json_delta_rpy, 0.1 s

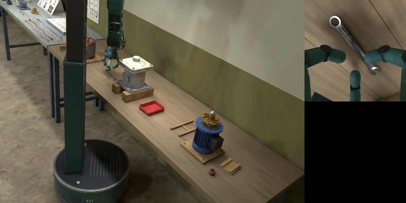R 85 370 48, 0 0 -100, 76 -65 0, 34, tips 0 -26 136, 22 13 136, -22 13 136. Base. Camera 43 -1619 986, 16 85 -51, 98 -11 13

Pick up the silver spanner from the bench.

{"arm": {"position": {"x": -0.2, "y": -0.3, "z": -3.9}, "rotation": {"roll": -0.4, "pitch": 0.4, "yaw": 0.0}}}
